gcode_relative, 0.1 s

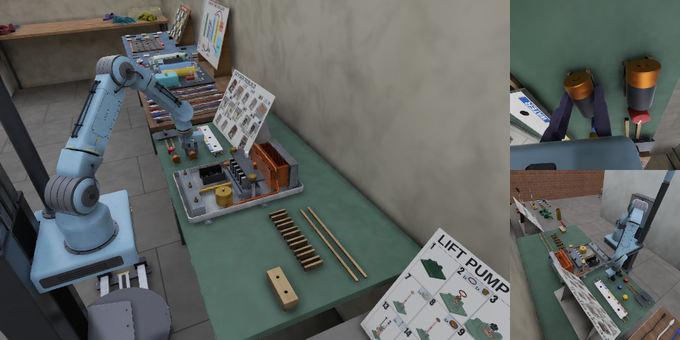R 461 356 27, 0 0 -100, -100 2 0, 32. Base. Camera 284 -904 772, 30 77 -57, 92 -38 -3

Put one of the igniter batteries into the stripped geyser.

G91 G1 X2.9 Y-6.0 Z5.7 A0.0 B0.1 C-5.4 S1.2
